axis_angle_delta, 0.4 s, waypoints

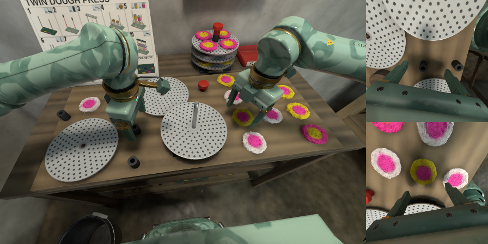R 458 -226 69, -4 7 -100, -88 -47 0, 88. L 449 95 86, 2 5 -100, -97 24 0, 91. Base. Head -7 56. Camera 206 -9 429, 55 -7 -83, -12 -99 0

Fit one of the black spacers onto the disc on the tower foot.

right position: 1.4 -2.8 -0.7; rotation: -0.19 -0.15 0.97 18.2
left position: 3.3 11.0 -0.1; rotation: 0.24 -0.13 -0.96 31.2; gripper: 6.9
base: 0.0 0.0 0.0
